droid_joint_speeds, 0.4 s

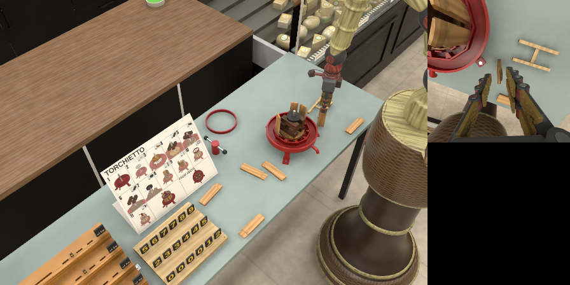R joints 16 24 24 123 0 8 158, 407 -105 134, 0 0 -100, 10 -100 0, 30. Torso joints 415. Base. Camera 249 1228 1415, 31 -57 -76, -91 -42 -5

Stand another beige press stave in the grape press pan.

[0.00, 0.05, 0.03, -0.03, 0.01, -0.05, -0.01, 1.00, 0.000, 0.000, 0.000, 0.000]
